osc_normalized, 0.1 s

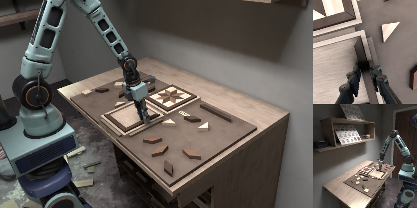R 428 -38 56, 14 -1 -99, -1 -100 1, 25. Base. Camera -132 -950 736, 49 71 -50, 78 -61 -10

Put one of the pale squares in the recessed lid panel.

[0.000, 0.000, 0.022, 0.000, 0.000, 0.000, 0.52, 0.000, 0.000, 0.000]
